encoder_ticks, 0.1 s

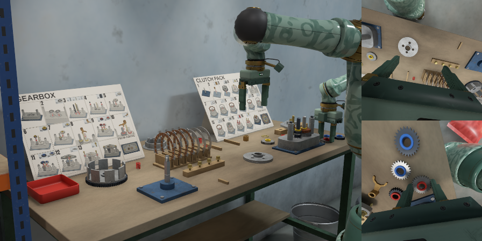R joints 67 49 -98 118 84 -87 21, 346 -199 18, -1 1 -100, -98 19 1, 45. L joints 115 63 -114 127 120 -95 90, 379 274 218, 1 0 -100, 0 100 0, 110. Torso joints 358. Base. Camera -457 1378 466, 72 -66 -22, -67 -74 0
2808,2603,931,3386,3004,1058,2290,45,3354,2770,749,3492,3417,971,3073,110,358,0,0,2048

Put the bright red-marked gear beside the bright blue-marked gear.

2807,2602,931,3385,3004,1058,2291,60,3354,2769,749,3492,3417,971,3073,110,358,0,0,2048
